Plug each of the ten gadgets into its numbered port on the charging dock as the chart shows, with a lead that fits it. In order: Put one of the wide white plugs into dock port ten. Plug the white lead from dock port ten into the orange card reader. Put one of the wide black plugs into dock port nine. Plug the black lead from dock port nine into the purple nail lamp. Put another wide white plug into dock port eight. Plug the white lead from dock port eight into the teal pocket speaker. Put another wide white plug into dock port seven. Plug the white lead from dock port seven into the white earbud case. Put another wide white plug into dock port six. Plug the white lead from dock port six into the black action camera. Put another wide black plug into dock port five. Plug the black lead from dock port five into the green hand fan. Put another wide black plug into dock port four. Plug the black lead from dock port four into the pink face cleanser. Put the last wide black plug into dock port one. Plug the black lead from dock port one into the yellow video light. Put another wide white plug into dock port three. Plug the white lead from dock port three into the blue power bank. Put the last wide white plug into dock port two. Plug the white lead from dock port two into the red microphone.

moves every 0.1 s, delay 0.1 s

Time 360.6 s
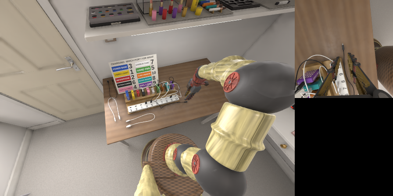C559 R584675358500600500510500400026e559541280

R499499499
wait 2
R500499499
hold
R501501499500499500500
R502504500500498500500
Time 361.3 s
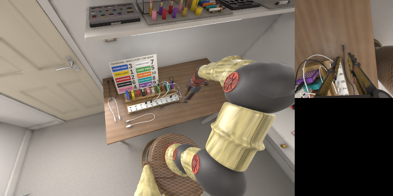C559 R584675358500600500510500400026e559542280

R504512500500497500500
R506521501500495500500
R506528501500495500500
R505530501500496500500
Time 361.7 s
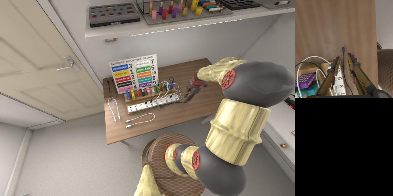C559 R586683359500600500516500401026e561544284

R503529499
R501525498501499500500
R500519499
R500513499
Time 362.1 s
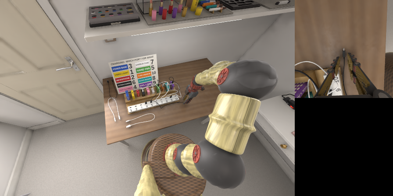C559 R587695359499600500518500402026e563549291

R500508499
R500504499
hold
hold
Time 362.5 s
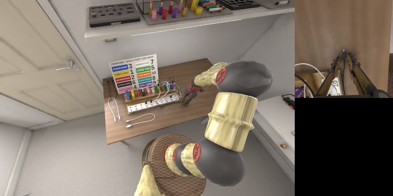C559 R587698359500600500518500402026e564551293

R500500499
R500499499500500500490
R500499499500500500490
R500499499500500500490
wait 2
R500499499500500500475
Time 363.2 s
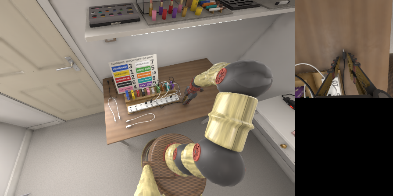C559 R587698359500600500518500402025e564551293

hold
hold
hold
hold
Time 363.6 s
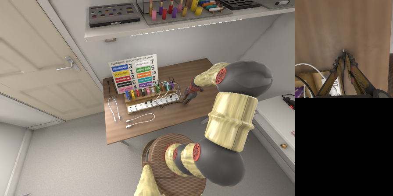C559 R587698359500600500518500402016e564551293

hold
hold
hold
hold
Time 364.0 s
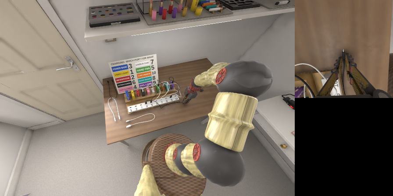C559 R587698359500600500518500402010e564551293

hold
hold
R500498499
R500496499
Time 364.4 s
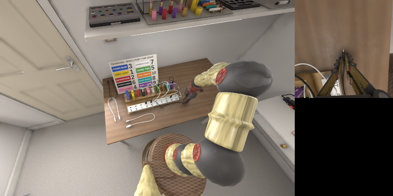C559 R587698359500600500518500402009e564551293

R500492499
R500484499
R500477499
R500467499
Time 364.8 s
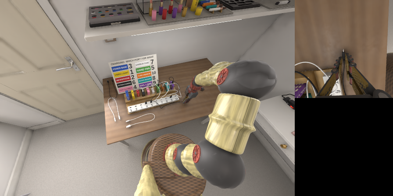C559 R587694359500600501518501402009e564549291

R500461499499500500500
R500456500
R500458500
R500468500
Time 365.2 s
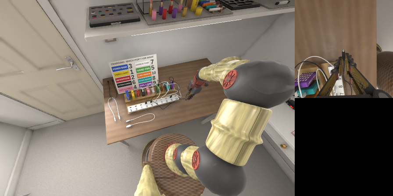C559 R587678359500600500518500402009e561543283

R500480500
R500490500
hold
hold
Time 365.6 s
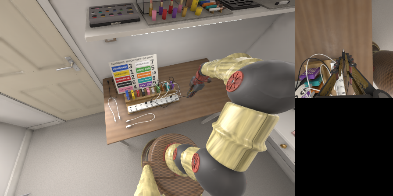C559 R587670359500600500518500402009e559540279

hold
hold
B499505500
B496514500
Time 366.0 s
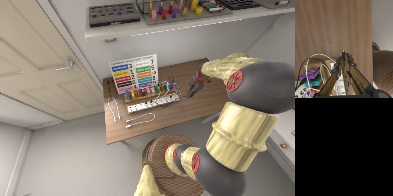C559 R587670359500600500518500402009e559540279

B494524500
B492533500
B489541499
B487548499
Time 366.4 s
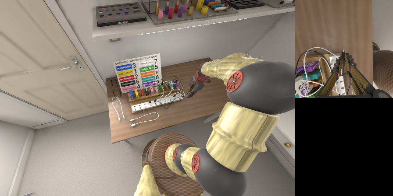C559 R586671359500600500518500402009e560540279

B486553500
B485557500
B484560499
B484560499
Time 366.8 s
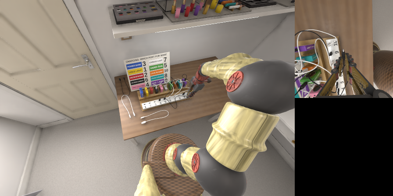C559 R587671359500600500518500402009e562540279

B485559500
B486556500
B487551499
R501499499 B488544499
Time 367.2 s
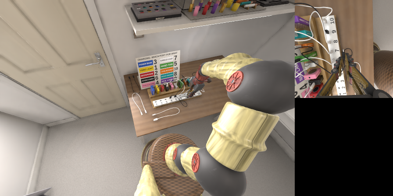C559 R587670359500600500518500402009e563540280

B490536500
B493527500
B495518500
B498509500
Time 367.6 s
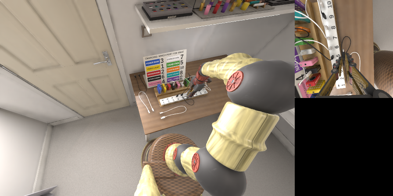C559 R588670360500600500518500402009e561540280

hold
hold
hold
hold
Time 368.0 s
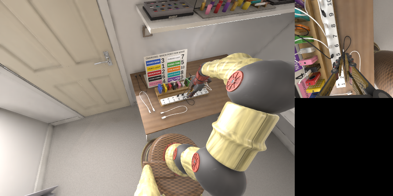C559 R587671359500600500518500402009e559540279

R497498498500500501500
R493499498500500503500
R485499497499499506500
R475499496498499509500
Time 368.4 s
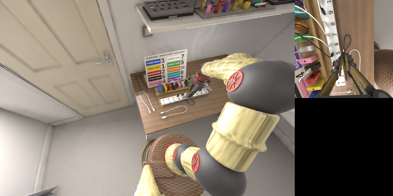C559 R585671359497600500518500402009e559540279

R465499494498498512500
R456499493497498514500
R450498492497498515500
R447498492497498515500
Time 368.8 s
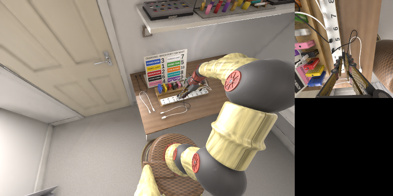C559 R569671357480598495521500402009e558540279

R446498491497498516500
R446499491496498516500
R447501491496498516500
R448504492496498516500
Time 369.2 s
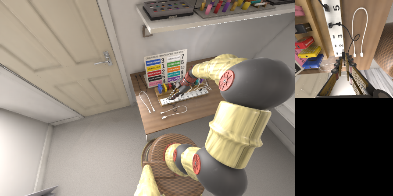C559 R547671354461591489524499403009e556541281

R453511492497499516500
R459518494497499515500
R471524495497499513500
R483526497498499509500
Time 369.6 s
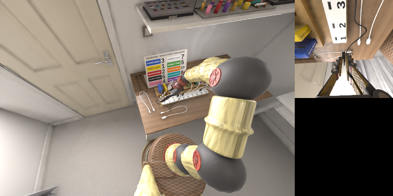C559 R528677351443581484527499404009e555545289

R493524498499500505500
R499519499
R501512499
R501506499
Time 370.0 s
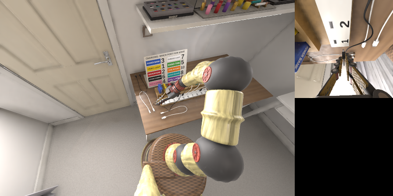C559 R525687351438577482528499404009e557552297

hold
hold
hold
hold
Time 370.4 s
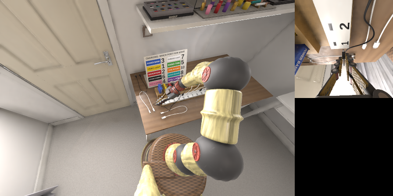C559 R525688351438577482527500404009e557553298

hold
hold
R503499499500500500509
R505498500
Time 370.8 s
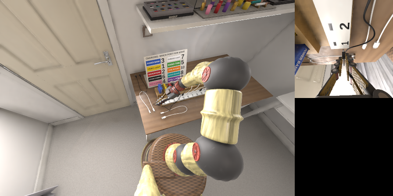C559 R525688351438577482527500404009e557553298

R507498501
R508498502
R507498501501500497500
R506497501503500493500
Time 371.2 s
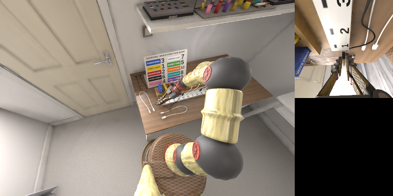C559 R528688352439577482527500404010e558553299

R503496500504500487500
R501496499505500483500
R500496500506499481500
R500497499506499481500
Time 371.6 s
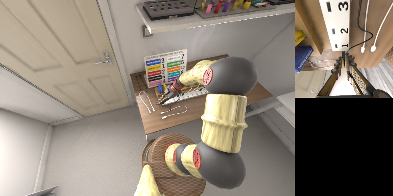C559 R528687352455588487527500404011e554549293

R500497499505500481500
R501496499505500481500
R501496500506500481500
R500497499506500482500
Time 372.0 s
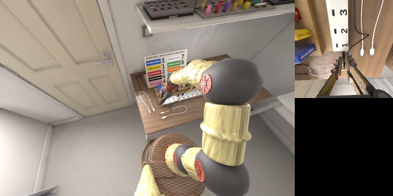C559 R528686352481598494528499404011e547543285

R500497499506500482500
R500498499505500481500
R501498500505500481500
R501498500505500482500
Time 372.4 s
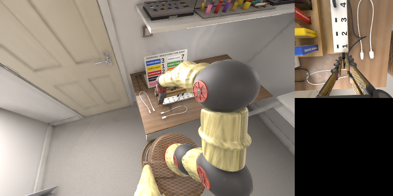C559 R528686352508600502527500404011e541541280

R501498500505500485500
R501498499504500489500
R501498499502500494500
hold
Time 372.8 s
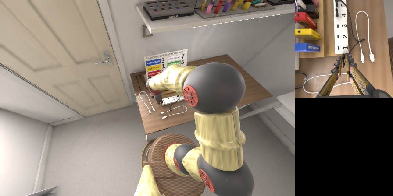C559 R528686352527596508527500404011e536543280

hold
R502499499500500500490
hold
hold
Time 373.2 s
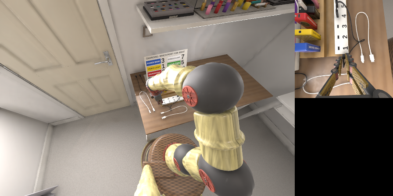C559 R528686352528596508527500404010e535543280

hold
hold
hold
R501498499
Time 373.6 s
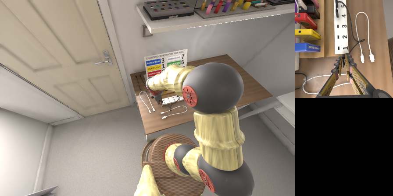C559 R528686352528596508527500404010e535543280

R499497498
R496495497
R493491497
R493488497
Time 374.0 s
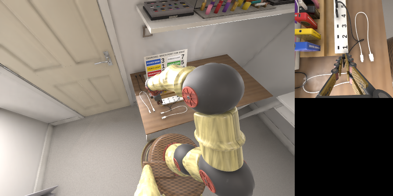C559 R526685351528596508527500404009e535543280

R495488498
R498491498
R499494499
hold
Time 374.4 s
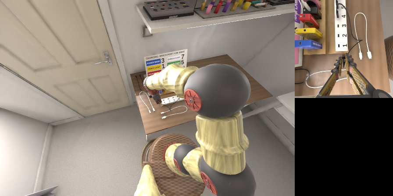C559 R524681351528596508527500404009e535541277

hold
hold
R503493501500502500500
R505487503500504501500
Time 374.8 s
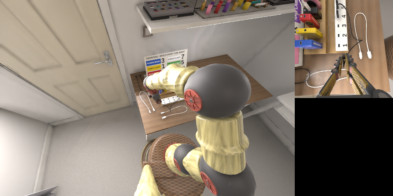C559 R524681351528596508527500404009e535541277

R510478507500510504500
R514472511499515506500
R518468516499520507500
R521469519499522508500
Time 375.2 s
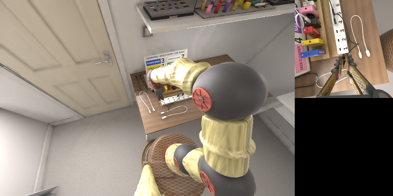C559 R529671355523597503511500401009e538539276

R524469521500523509500
R525469522501522509500
R526470523502522508500
R528471524503523507500
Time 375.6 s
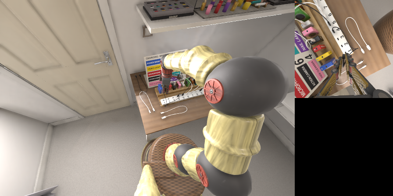C559 R538659364509600498478500403009e544536276

R529473526503523506500
R530475527503523505500
R531479528503525503500
R532483529502526502500
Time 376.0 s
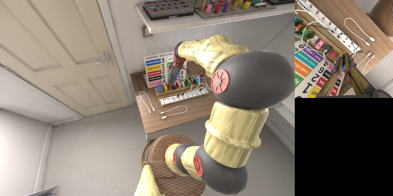C559 R550648376499600500446500416009e548536279

R532490529503526502500
R532497529503526502500
R530506528503526501500
R527514526503525501500
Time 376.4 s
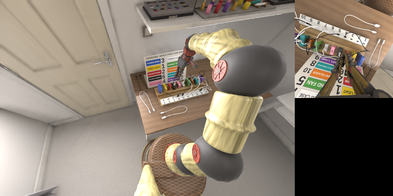C559 R563645388496600504418499443009e553538287

R522521521503522500500
R517523516503518500500
R511522511503512500500
R507518507502507499500
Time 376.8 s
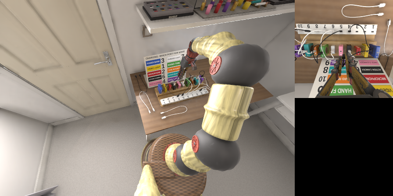C559 R572654397497600507405499470009e557543296

R503514504501504499500
R501510503
R500506502
R500502500
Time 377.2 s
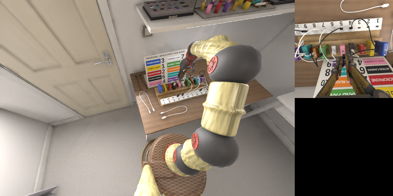C559 R574660400498600508403500475009e558546300

hold
hold
hold
hold
hold
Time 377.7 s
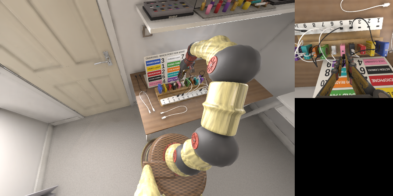C559 R573661400498600509403500474009e558546300

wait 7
R502502497
R503505496
R503508496
R503508496500500500500
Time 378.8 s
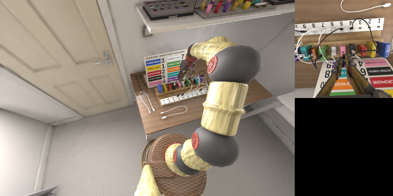C559 R574663399498600508403500474009e558546300

R502508497
R501507499
R500505500
R500503500
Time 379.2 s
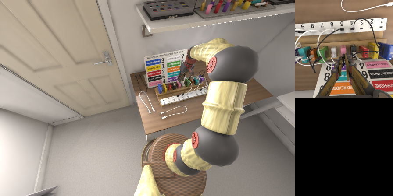C559 R575667398498600508403500474009e559547301

R500502501
R500502501
R500502500
R500503499
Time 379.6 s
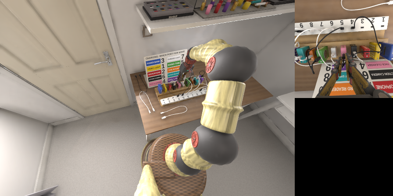C559 R575668399498600508403500474009e559548303

R500504499
R500507499
R500510499
R500513498
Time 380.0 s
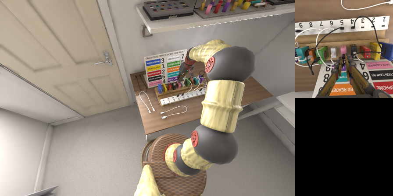C559 R575669400498600508403500474009e559549304

R500513498
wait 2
R500507498
R500505498
R500501498
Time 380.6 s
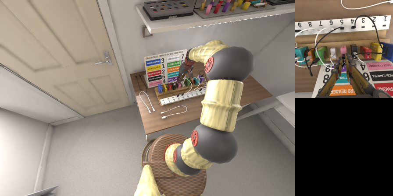C559 R575671400498600508403500474009e559550305

R500498498500500500500
R500496498
R500494498
hold
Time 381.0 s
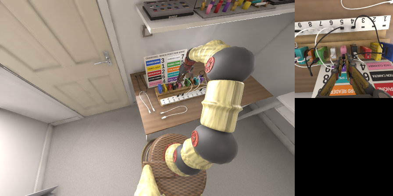C559 R575670399498600508403500474009e559549303

hold
R501498499
hold
hold
